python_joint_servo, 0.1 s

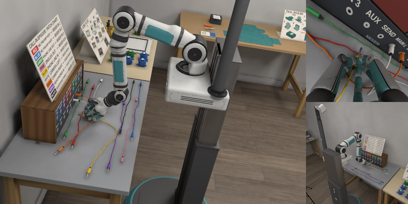R joints 0 68 119 3 -53 108, 565 -10 33, 70 -4 -71, -27 -94 -22, 4, tips 0 -8 144, 8 -3 143, 4 6 142, -3 14 145, -10 -8 145. Torso joints 908. Camera 221 1493 1169, 0 -84 -55, -99 -8 13
arm.servo_j([0.002, 1.195, 2.081, 0.048, -0.919, 1.891])
arm.gripper.move(0.004)
arm.move_thumb(0.000, -0.008, 0.144)
arm.move_index(0.008, -0.003, 0.143)
arm.move_middle(0.004, 0.006, 0.142)
arm.move_ring(-0.003, 0.014, 0.145)
arm.move_little(-0.010, -0.008, 0.145)
torso.move(0.908)

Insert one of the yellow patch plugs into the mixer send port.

arm.servo_j([0.002, 1.152, 2.113, 0.048, -0.907, 1.891])
arm.gripper.move(0.014)
arm.move_thumb(0.000, 0.009, 0.131)
arm.move_index(-0.016, 0.005, 0.123)
arm.move_middle(-0.010, -0.014, 0.122)
arm.move_ring(0.012, -0.016, 0.121)
arm.move_little(0.017, 0.007, 0.122)
